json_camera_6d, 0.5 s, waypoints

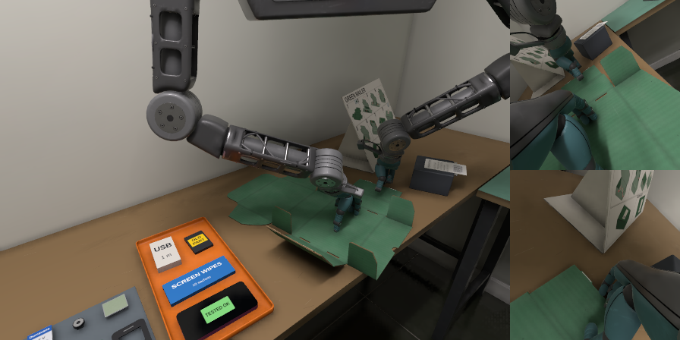R 409 66 942, -6 96 28, 46 -22 86, 29, tips 16 17 107, 16 79 109, 6 44 74, -10 40 66. L 255 136 795, 5 89 46, -67 37 -64, 85, tips 15 3 124, 23 -96 125, 6 -98 124, -10 -41 64. Base. Camera 513, -4 -89 -46
{"right": {"position": [0.409, 0.066, 0.942], "rotation": [-0.883, -0.182, 0.432, 0.465, -0.223, 0.857], "gripper": 0.029, "thumb": [0.016, 0.017, 0.107], "index": [0.016, 0.079, 0.109], "middle": [0.006, 0.044, 0.074], "ring": [-0.010, 0.040, 0.066]}, "left": {"position": [0.255, 0.136, 0.795], "rotation": [0.739, 0.272, -0.617, -0.672, 0.369, -0.642], "gripper": 0.085, "thumb": [0.015, 0.003, 0.124], "index": [0.023, -0.096, 0.125], "middle": [0.006, -0.098, 0.124], "ring": [-0.010, -0.041, 0.064]}, "base": [0.000, 0.000, 0.000]}

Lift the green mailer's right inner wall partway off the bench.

{"right": {"position": [0.406, 0.059, 0.931], "rotation": [-0.884, -0.178, 0.432, 0.464, -0.212, 0.860], "gripper": 0.027, "thumb": [0.017, 0.017, 0.107], "index": [0.017, 0.073, 0.107], "middle": [0.006, 0.043, 0.075], "ring": [-0.010, 0.040, 0.066]}, "left": {"position": [0.249, 0.147, 0.799], "rotation": [0.739, 0.277, -0.614, -0.673, 0.332, -0.661], "gripper": 0.084, "thumb": [0.015, 0.003, 0.124], "index": [0.024, -0.097, 0.125], "middle": [0.007, -0.097, 0.126], "ring": [-0.010, -0.041, 0.065]}, "base": [0.000, 0.000, 0.000]}
